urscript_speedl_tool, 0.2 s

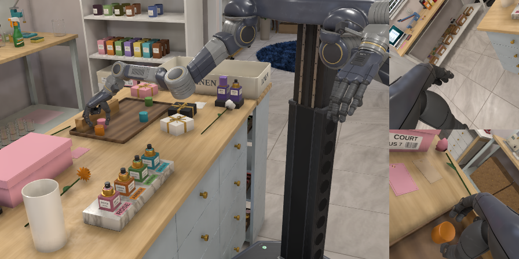R -413 678 1631, -2 100 0, -99 -2 -10, 49, tips 15 15 124, 24 78 125, 6 79 125, -10 40 67, -21 39 60. L 350 387 972, 0 100 0, 75 0 66, 96, tips 15 12 123, 21 -106 124, 4 -106 125, -13 -107 122, -28 -104 102. Base. Camera 737, -1 40 91, 100 3 0

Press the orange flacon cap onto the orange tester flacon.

speedl(in_tool([-0.003, -0.003, 0.075, 0.00, 0.00, 0.00]), a=5) # right
rq_move(126) # right
set_thumb([0.000, 0.000, 0.000]) # right
set_index([0.000, 0.000, 0.000]) # right
set_middle([0.000, 0.000, 0.000]) # right
set_ring([0.000, 0.000, 0.000]) # right
set_little([0.000, 0.000, 0.000]) # right
speedl(in_tool([0.000, 0.000, 0.000, 0.00, 0.00, 0.00]), a=5) # left
rq_move(0) # left
set_thumb([0.000, 0.000, 0.000]) # left
set_index([0.000, 0.000, 0.000]) # left
set_middle([0.000, 0.000, 0.000]) # left
set_ring([0.000, 0.000, 0.000]) # left
set_little([0.000, 0.000, 0.000]) # left
set_base([0.000, 0.000, 0.00])
